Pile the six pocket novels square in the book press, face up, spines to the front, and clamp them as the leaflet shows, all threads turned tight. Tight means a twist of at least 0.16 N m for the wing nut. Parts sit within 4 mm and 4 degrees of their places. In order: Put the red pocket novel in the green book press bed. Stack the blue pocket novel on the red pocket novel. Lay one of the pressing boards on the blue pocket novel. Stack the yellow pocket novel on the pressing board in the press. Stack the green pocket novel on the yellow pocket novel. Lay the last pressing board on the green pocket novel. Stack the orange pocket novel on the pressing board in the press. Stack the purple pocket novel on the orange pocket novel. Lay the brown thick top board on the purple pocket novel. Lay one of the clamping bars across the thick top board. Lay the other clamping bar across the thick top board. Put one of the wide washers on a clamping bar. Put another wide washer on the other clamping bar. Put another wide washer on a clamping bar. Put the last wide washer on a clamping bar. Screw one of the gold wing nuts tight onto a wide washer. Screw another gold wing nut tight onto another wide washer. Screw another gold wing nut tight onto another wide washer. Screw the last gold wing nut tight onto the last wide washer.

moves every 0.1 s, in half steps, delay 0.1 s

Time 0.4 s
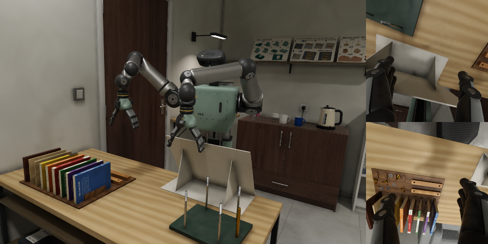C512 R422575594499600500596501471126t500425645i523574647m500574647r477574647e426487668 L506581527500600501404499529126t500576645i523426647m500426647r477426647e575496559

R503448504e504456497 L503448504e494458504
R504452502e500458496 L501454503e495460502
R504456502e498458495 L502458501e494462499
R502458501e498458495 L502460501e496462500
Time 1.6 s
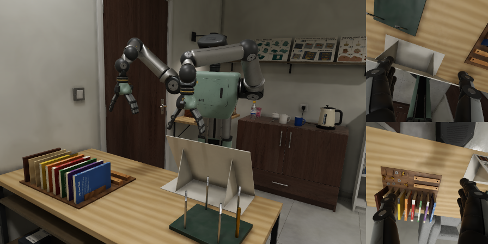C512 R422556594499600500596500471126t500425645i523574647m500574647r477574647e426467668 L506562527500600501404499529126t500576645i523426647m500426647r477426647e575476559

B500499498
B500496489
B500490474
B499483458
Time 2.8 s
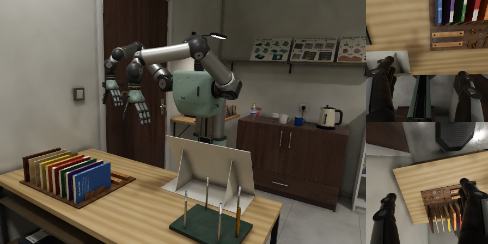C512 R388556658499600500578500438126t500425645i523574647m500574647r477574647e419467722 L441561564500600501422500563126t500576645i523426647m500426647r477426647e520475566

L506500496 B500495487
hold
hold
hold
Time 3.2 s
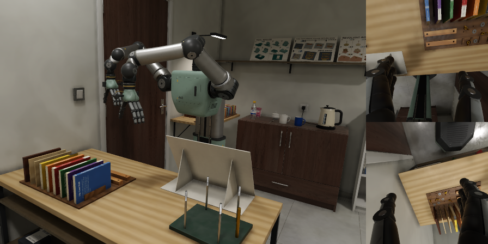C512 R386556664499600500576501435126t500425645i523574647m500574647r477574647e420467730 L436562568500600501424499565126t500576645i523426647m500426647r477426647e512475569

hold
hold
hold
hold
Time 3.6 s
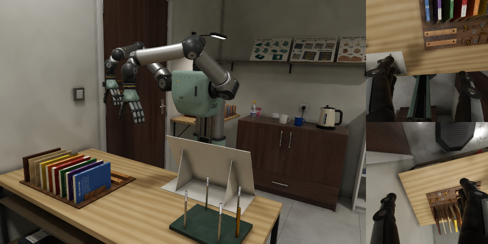C512 R386556664499600500576500435126t500425645i523574647m500574647r477574647e420467730 L436562569500600501424500565126t500576645i523426647m500426647r477426647e512476569

hold
hold
hold
Lt500504498i500496498m500496498r500496498
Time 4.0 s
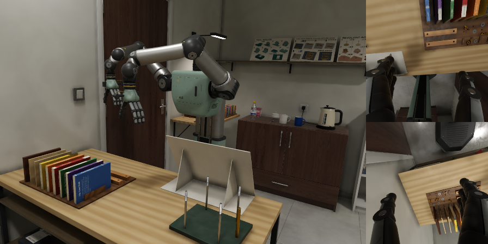C512 R386556663499600500576501435126t500425645i523574647m500574647r477574647e420467730 L436562568500600501424499565126t500576645i523426647m500426647r477426647e512476569

Lt500513492i500487493m500487493r500487493
Lt500521485i500478487m500478487r500478487
Lt500524482i500478486m500478486r500478486
Lt500518485i500482487m500482487r500482487
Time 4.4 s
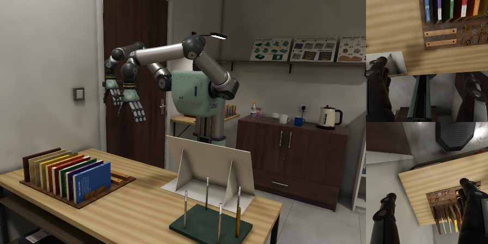C512 R386556664499600500576501435126t500425645i523574647m500574647r477574647e420467730 L436562568500600501424499565126t500588637i523412639m500412639r477412639e512476569

hold
hold
hold
R513498495497490501500 L525498481500490500500t500499501i500502501m500502501r500502501
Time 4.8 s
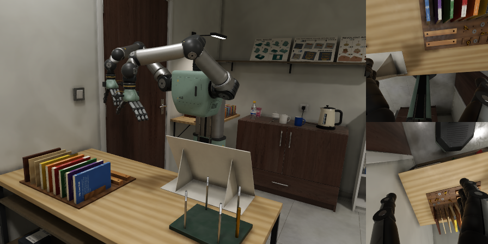C512 R386556664499600500576501435126t500425645i523574647m500574647r477574647e420467730 L436562568500600501424499565126t500601626i523399629m500399629r477399629e512475569

R526496488496482500500 L548498457500478500500t500495505i500506504m500506504r500506504
R536494480496474500500 L567498435500470500500t500491508i500509506m500509506r500509506
R541494475495468502500 L579500425500464500500t500489510i500511507m500511507r500511507
R541496475493466501500 L582500422500462500500t500488510i500512508m500512508r500512508
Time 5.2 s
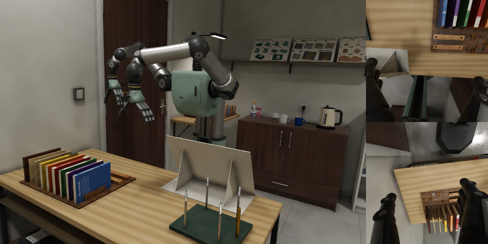C512 R391555661499600497585499448126t500425645i523574647m500574647r477574647e421467731 L446561558500600501414500551126t500597630i523405634m500405634r477405634e520475562

R540496477491468500500 L579500425500462500500t500488509i500510506m500510506r500510506
R539496479491468500500 L579498425500462500500t500493505i500507504m500507504r500507504e561496472
R539496479494468499500 L579500425498462499500t500493505i500506504m500506504r500506504e561490481
R542496478494466499500 L582500424498462499500t500494504e557498479
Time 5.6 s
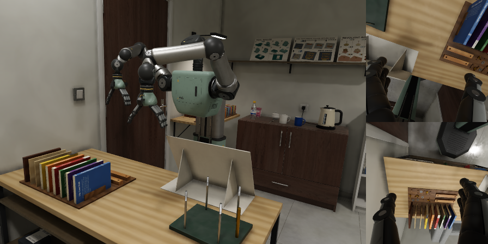C512 R399555655500600492595497470126t500425645i523574647m500574647r477574647e421468733 L463562540500600501403499524126t500586639i523416640m500416640r477416640e535475553

R543496476493466501500 L580502423500462500500t500495503i500503503m500503503r500503503e554508475
R541496475493468501500 L581504421500462500500t500494503i500501501m500501501r500501501
R540496477494468499500 L580506423500462500500t500499500i500502501m500502501r500502501
R540498477494466499500 L580506423499462497500
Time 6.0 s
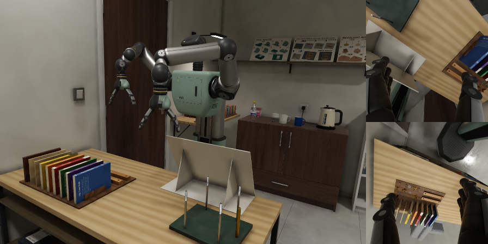C512 R408554650502599487600497495126t500425645i523574647m500574647r477574647e421468733 L480563523499600501400499495126t500581642i523419643m500419643r477419643e549476547

R539496479491466500500 L577504424498464499500
R539496479491468500500 L579506425498462499500
R539496479494468499500 L579506425500462500500
R540496477494466499500 L579508425500462500500e522514491
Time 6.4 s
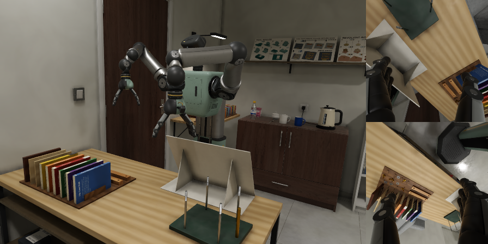C512 R416554644506598483598498521126t500425645i523574647m500574647r477574647e421468732 L496564505500600500406500467126t500581642i523421644m500421644r477421644e559480543

R538496476491468500500 L579508425498462499500
R537498478491468500500 L579508425498462499500
R538498481494468499500 L578510427498462499500
R534496481494472499500 L577510424498462499500
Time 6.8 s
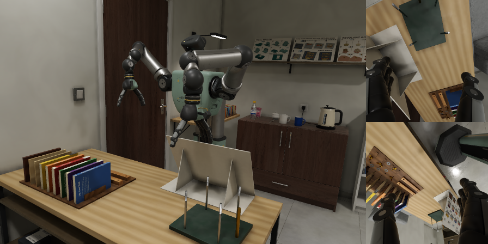C512 R424554639510598480590499544126t500425645i523574647m500574647r477574647e420467730 L513566488499600501419500441126t500581641i523421644m500421644r477421644e565484541

R526496484496478500500 L577510424498462499500
R514498494497488501500 L575516428498464499500
R506500501498494499500 L570522434498466499500
L544540459498478499500
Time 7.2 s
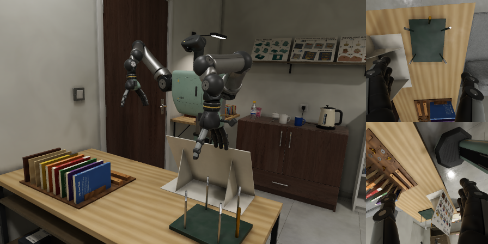C512 R429553636513597480583501556126t500425645i523574647m500574647r477574647e420465727 L529570471500600500439500421126t500581641i523421644m500421644r477421644e564490538

L517552484498492499500
L505538498
hold
hold
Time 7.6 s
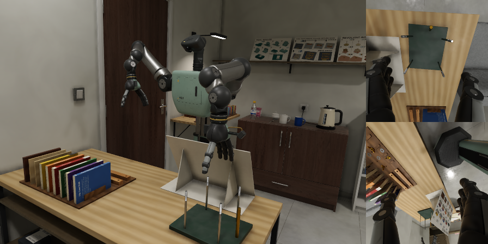C512 R429554636513597480582500557126t500425645i523574647m500574647r477574647e420466728 L533579467500600500444500417126t500581641i523421644m500421644r477421644e562497536

hold
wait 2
R501498503 L500498504
hold
R500498504 L502496505
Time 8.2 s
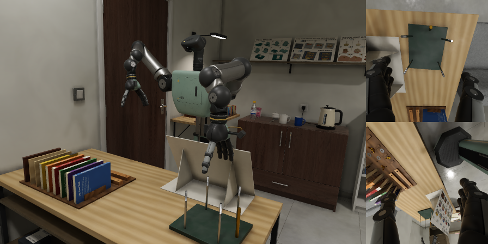C512 R429554636513597480582500557126t500425645i523574647m500574647r477574647e420466728 L533578467500600500444500417126t500581641i523421644m500421644r477421644e563497536

R500498504
L500498504
hold
R491496500496506498500t500503500i500497500m500497500r500497500
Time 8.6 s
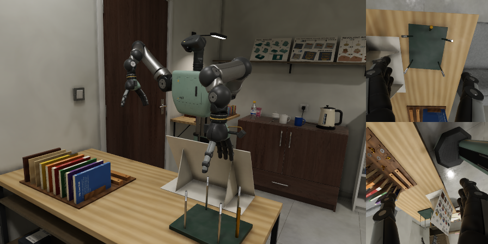C512 R429553636513597480582501557126t500425645i523574647m500574647r477574647e420466728 L533578467500600500444500417126t500581641i523421644m500421644r477421644e563496536

R470494499490518493500t500507500i500493500m500493500r500493500
R456492499484526488500t500510500i500490500m500490500r500490500
R451490500483528485500t500511500i500489500m500489500r500489500
R451490500485526486500t500509499i500490499m500490499r500490499
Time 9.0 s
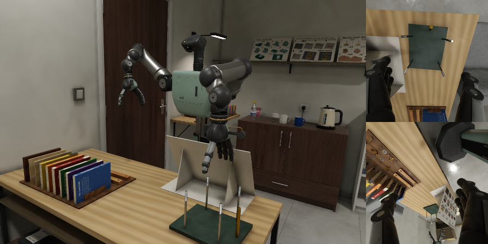C512 R423552635516595471588500547118t500431646i523567647m500567647r477567647e418472734 L533578467500600500444500417126t500581641i523421644m500421644r477421644e563496536

R453490497486526489500t500507500i500489500m500489500r500489500
R455490496486526489500t500506500i500489500m500489500r500489500
R455490496484526488500t500506500i500489500m500489500r500489500
R453490497484528488500t500507500i500489500m500489500r500489500
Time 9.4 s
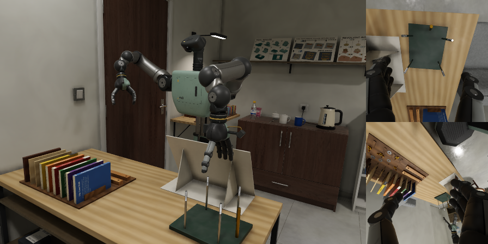C512 R413550634518589457596495529096t500440646i523554647m500554647r477554647e414485742 L533578467500600500444500417126t500581641i523421644m500421644r477421644e563496536

R452490499486528489500t500508500i500489500m500489500r500489500
R465494499489520490500t500509499i500488500m500488500r500488500
R487496500t500509499i500488500m500488500r500488500
Rt500510500i500488500m500488500r500488500
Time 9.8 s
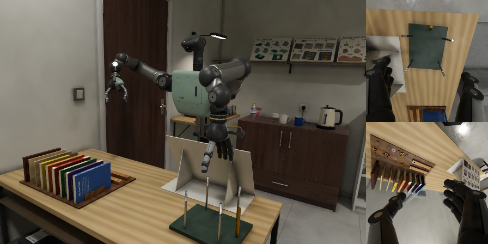C512 R403548633517582445599488512076t500447646i523541647m500541647r477541647e411498747 L533578467500600500444500417126t500581641i523421644m500421644r477421644e563496536

R504498502500502500500t500510500i500488500m500488500r500488500
Rt500510500i500488500m500488500r500488500
Rt500510500i500494500m500495500r500495500
Rt500511500i500495500m500495500r500495500
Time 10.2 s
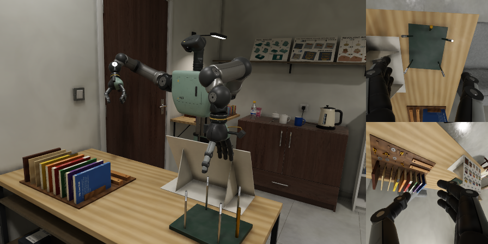C512 R403548633516581444599487510052t500458645i523527647m500527647r477527647e411498747 L533578467500600500444500417126t500581641i523421644m500421644r477421644e563496536

Rt500512500i500496500m500496500r500496500
R501500503t500512500
R496500503498502499500t500503500i500499500m500499500r500499500
R491500500495506496500t500507498i500495499m500495499r500495499
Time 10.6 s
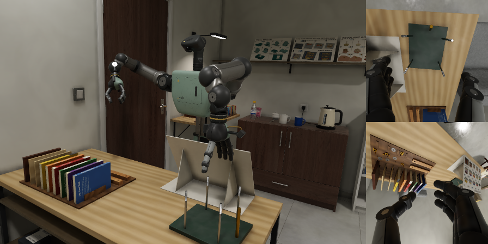C512 R402548633516581444599487510035t500469645i523522647m500522647r477522647e411498747 L533578467500600500444500417126t500581641i523421644m500421644r477421644e563496536

R487502500495508493500t500502500i500499500m500499500r500499500
R480506499494510490500t500505500e495520502
R477510498493514488500t500502500i500500499m500500499r500500499e494528504
R474512494490516484500t500511496i500495498m500495498r500495498e492540503
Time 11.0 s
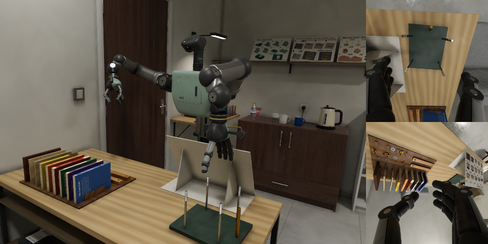C512 R399549632517578440598482505028t500474645i523520647m500520647r477520647e410503748 L533578467500600500444500417126t500581641i523421644m500421644r477421644e563496536

R474518490490516480500t500502500i500501500m500501500r500501500e487548498
R473522487490516480500e486554493
R474528481491516478500e480564486
R478534472492516476500
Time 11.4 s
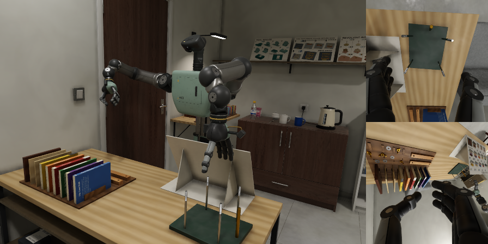C512 R393553630520571432595469495023t500479644i523519646m500519646r477519646e408513748 L533578467500600500444500417126t500581641i523421644m500421644r477421644e563496536

R483542463493514472500e476572468
R489546454496514471500e472576457
R497546443497510474500e471572446
R506550432499508475500e471564437
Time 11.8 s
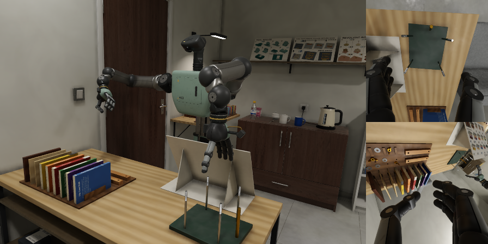C512 R388561621526562426585449487026t500477645i523520646m500521646r477521646e403527742 L533578467500600500444500417126t500581641i523421644m500421644r477421644e563496536

R515552423502506474500e468554424
R526552415505502476500e469544414
R535552410509500482500e470534405
R543552407511498486500e474524398
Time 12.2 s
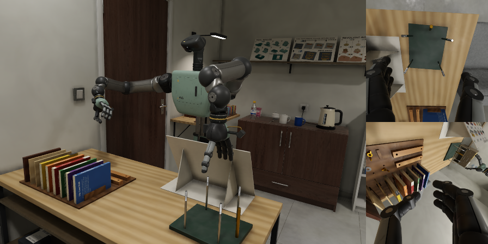C512 R390573604535557426573434484026t500477645i523521646m500521646r477521646e396539727 L533578467500600500444500417126t500581641i523421644m500421644r477421644e563496536

R547548407514496489500e476508390
R547544412518496495500e481496388
R547542418520496501500e486488387
R541540424522494506500e494474388
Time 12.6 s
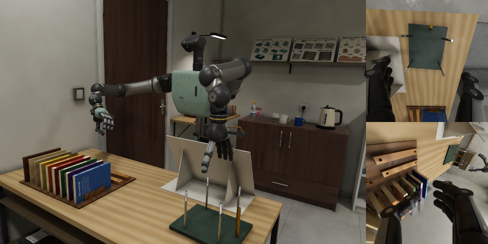C512 R399584584542561433568430478026t500477645i523521646m500521646r477521646e391541705 L533578467500600500444500417126t500581641i523421644m500421644r477421644e564496536

R533536432522496513500e497456387
R523530440523498518500e506450396
R511522450520498523500e512448403
R496516458518500527500e516438412
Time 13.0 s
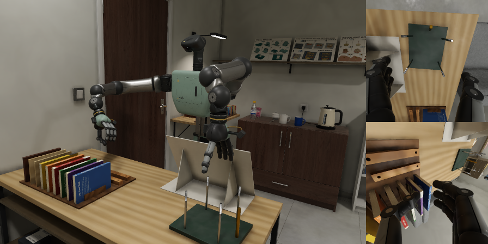C512 R406593568540574446573439470026t500477645i523521646m500521646r477521646e390533682 L533578467500600500444500417126t500581641i523421644m500421644r477421644e564496536

R484508465519502529500e522436415
R470500470518504531500e528438420
R463490475514506531500e532434431
R456482481511506532500e531436446
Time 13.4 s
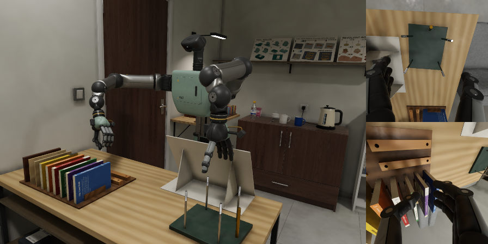C512 R403596560523588457583460462026t500477645i523521646m500521646r477521646e394520664 L533578467500600500444500417126t500581641i523421644m500421644r477421644e564496536

R452474485509506531500e532442453
R452470488508506529500e533450456
R453468491507506528500e531460459
R457466492504506524500e528462469
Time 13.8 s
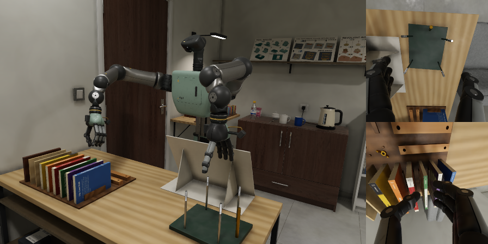C512 R392591556500593464588483456026t500477645i523521646m500521646r477521646e400507655 L533578467500600500444500417126t500581641i523421644m500421644r477421644e564496536

R462468495502506519500e524472474
R471472499501506516500e520478477
R479480501501504512500e515486483
R488488501501502507500e511494486
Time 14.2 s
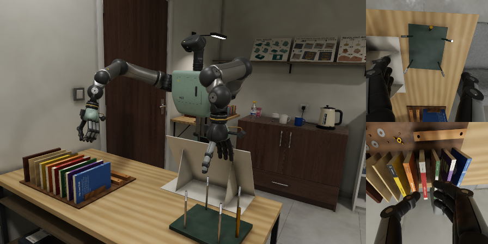C512 R383585554485593467587497451026t500477645i523521646m500521646r477521646e405499650 L533578467500600500444500417126t500581641i523421644m500421644r477421644e564496536

R494496504
R498498504
hold
hold
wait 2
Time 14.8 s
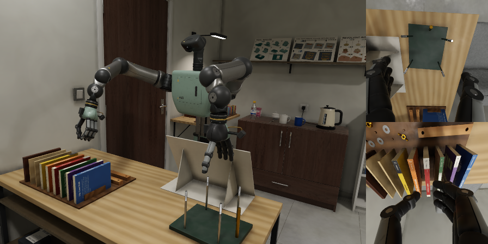C512 R382583554481593468587500451026t500477645i523521646m500521646r477521646e406498649 L533578467500600500444500417126t500581641i523421644m500421644r477421644e564496536

R502498505
hold
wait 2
R498536504
R498576504
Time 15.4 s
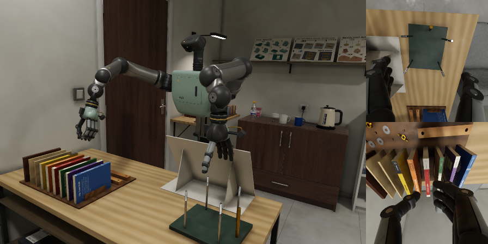C512 R382583554482593468587500451026t500477645i523521646m500521646r477521646e406498650 L533578467500600500444500417126t500581641i523421644m500421644r477421644e564496536

R498594504
R499582502
R501550503
R500516504
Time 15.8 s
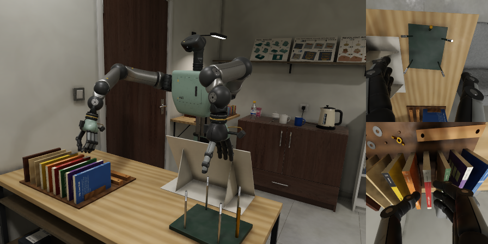C512 R381601554482593468587500451026t500477645i523521646m500521646r477521646e404508647 L533578467500600500444500417126t500581641i523421644m500421644r477421644e564496536

R500498504
hold
R499500502
R496518494498500499500
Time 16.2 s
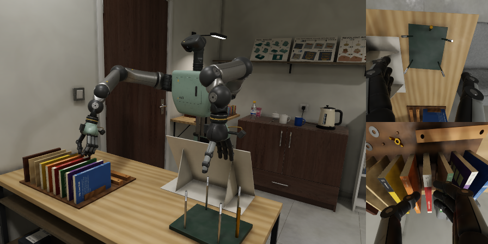C512 R381603554481593468587500451026t500477645i523521646m500521646r477521646e404510647 L533578467500600500444500417126t500581641i523421644m500421644r477421644e564496536

R493536488
R492540485e517532470
R493534488t500501500i500499500m500499500r500499500e518524473
R497518496t500505500i500495500m500495500r500495500
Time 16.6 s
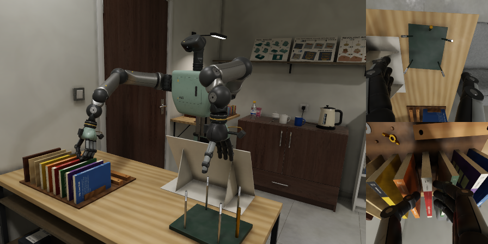C512 R380610551482593467587500451026t500477645i523521646m500521646r477521646e406514644 L533578467500600500444500417126t500581641i523421644m500421644r477421644e564496536

hold
Rt500505500i500495500m500495500r500495500
Rt500505500i500495500m500495500r500495500
Rt500505500i500495500m500495500r500495500
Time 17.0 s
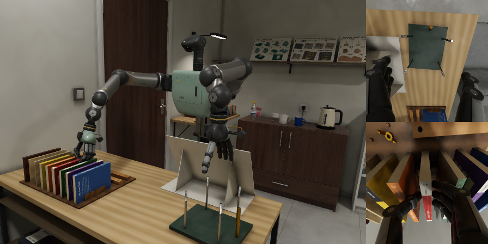C512 R379612550482593467587500451017t500481645i523517647m500516646r477516646e407515642 L533578467500600500444500417126t500581641i523421644m500421644r477421644e564496536

Rt500499500i500501500m500499500r500495500
Rt500506498i500497499m500498499r500498499
Rt500517493i500492497m500492497r500493497
Rt500527487i500486495m500487495r500489495
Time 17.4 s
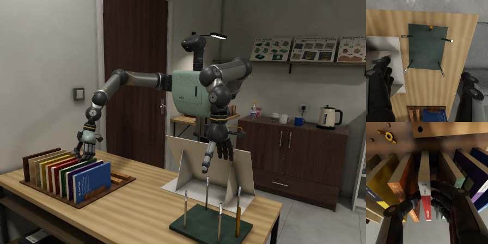C512 R379612550482593467587500451015t500482645i523515647m500515647r477514647e407515642 L533578467500600500444500417126t500581641i523421644m500421644r477421644e564496536

R501494503t500528485i500485494m500486494r500486494 L496496507502498501500
R501474503i500484494m500485494r500485494 L482494523506492501500
R499448502 L466492543511486501500
R501420507t500526486i500484494m500484494 L451490559514482503500
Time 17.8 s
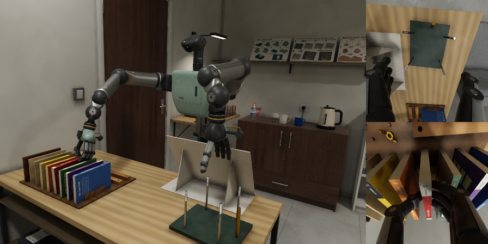C512 R379609550482593467587499451012t500485644i523514646m500514646r477514647e407514643 L530578469499600503448502415126t500581641i523421644m500421644r477421644e563496536

R505398513 L444488569516476503500
R506388516 L439488575520474505500e473490505
R509390518499498502500 L439488575520474505500e472482507
R522404519494478508500 L437488574521476503500e474486507
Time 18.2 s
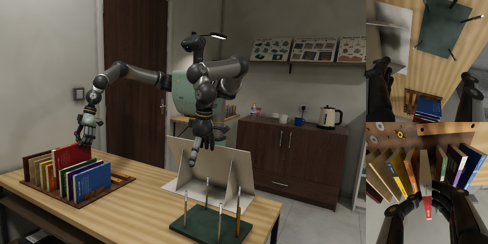C512 R380588552482593467587500451012t500485644i523514646m500514647r477514647e406503647 L518576484495599516463513408126t500581641i523421644m500421644r477421644e560494536

R533426523489456514500 L438488572521476503500e482496505
R541452525485440517500 L438490572520474505500e490496502
R547470523481430520500 L437490574520474505500e496500500
R548482521481426522500 L438488572520474505500e499506497
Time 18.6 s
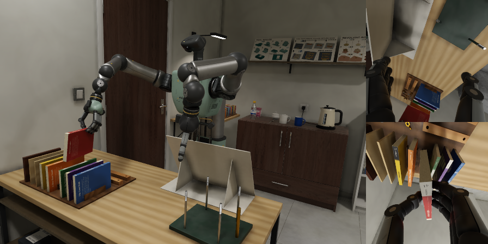C512 R388574556486587454598507484012t500485644i523514647m500514647r477514647e402493660 L504574499489595529480526406126t500581641i523421644m500421644r477421644e559491538

R546482520481426522500r500484493 L438490572522474506500e502508496
R547484518481426522500 L438492572522476506500
R547486518481428522500e485504548 L441490571520476505500
R547490518481426522500e485512540 L441490571521474503500
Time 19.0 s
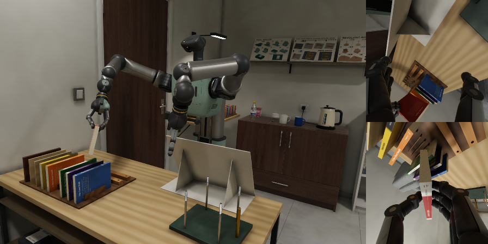C512 R398571559502579438590526535012t500485644i523514646m500514647r477514647e397493675 L490572515480589540497541409126t500581641i523421644m500421644r477421644e562493537

R547490518481426522500e483526534 L439490570520474505500
R545492517481428522500 L439492570520474505500
R547494518481426522500 L438490572522474506500
R548496517481426522500e495518497 L439490570522474506500
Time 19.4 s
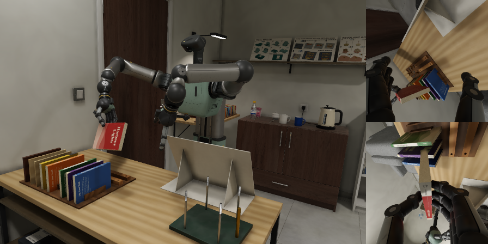C512 R409569562524572435553546571012t500485644i523514646m500514647r477514647e394496683 L477569531469582548513554417126t500581641i523421644m500421644r477421644e566500535

R546498516481428522500e497516488 L441490571520474505500
R547496514481426522500 L438492572520474505500
R547494514481426522500 L440496569519476507500
R548496517481426522500e510494461 L442506569517480506500
